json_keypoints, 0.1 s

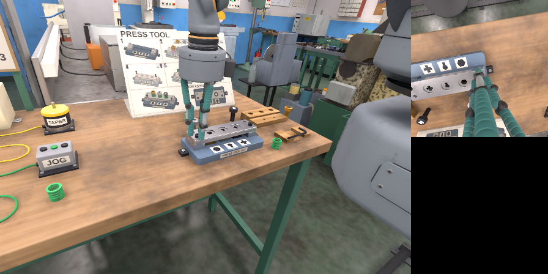R 477 162 70, 0 1 -100, -56 83 0, 21. Camera 49 396 335, 74 -45 -50, -48 -87 7
{"arm": {"points": [477.3, 161.8, 189.5, 488.6, 145.5, 69.4, 465.8, 179.4, 69.6]}}

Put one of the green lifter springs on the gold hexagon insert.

{"arm": {"points": [476.4, 165.9, 196.5, 488.0, 149.8, 76.4, 464.7, 183.3, 76.6]}}
